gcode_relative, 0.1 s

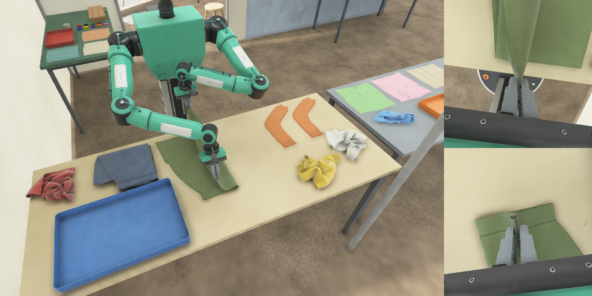R 713 -1 901, 31 0 -95, 0 -100 0, 7. L 299 -5 1000, -1 0 -100, -1 -100 0, 3. Base. Camera 1457 -233 1870, -66 23 -72, 36 93 -2

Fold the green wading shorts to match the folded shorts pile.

T1 G91 G1 X0.1 Y-0.3 Z-0.6 A0.0 B0.0 C0.0 S7.7
T2 G91 G1 X0.1 Y-1.4 Z-0.9 A0.0 B0.0 C0.0 S0.3
